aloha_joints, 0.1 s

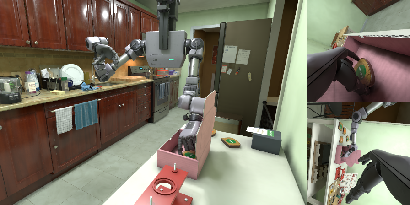R joints 24 45 131 89 -74 -82, 508 -220 385, 80 29 -53, -34 94 0, 96, tips 15 -12 123, 26 105 124, 5 106 125, -16 106 122, -40 102 103. L joints 28 -1 67 7 -52 -40, 665 261 24, 22 27 -94, -85 53 -5, 57, tips 15 2 125, 25 -95 126, 5 -45 63, -12 -42 56, -28 -39 51. Torso joints 611. Base. Camera 1320 286 404, -93 -27 -24, -28 96 2
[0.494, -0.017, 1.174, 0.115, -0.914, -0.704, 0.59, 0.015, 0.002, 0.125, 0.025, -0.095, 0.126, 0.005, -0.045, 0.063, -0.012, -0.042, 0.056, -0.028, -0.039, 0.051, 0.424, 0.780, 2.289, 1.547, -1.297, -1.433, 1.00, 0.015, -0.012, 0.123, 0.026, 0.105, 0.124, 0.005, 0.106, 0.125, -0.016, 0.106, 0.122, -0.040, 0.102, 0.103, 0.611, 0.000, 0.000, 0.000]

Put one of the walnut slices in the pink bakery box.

[0.495, -0.020, 1.176, 0.111, -0.916, -0.702, 0.43, 0.015, -0.005, 0.126, 0.024, -0.088, 0.127, 0.005, -0.044, 0.064, -0.011, -0.041, 0.056, -0.027, -0.039, 0.052, 0.424, 0.780, 2.289, 1.547, -1.297, -1.434, 1.00, 0.015, -0.012, 0.123, 0.026, 0.105, 0.124, 0.005, 0.106, 0.125, -0.016, 0.106, 0.122, -0.040, 0.102, 0.103, 0.611, 0.000, 0.000, 0.000]
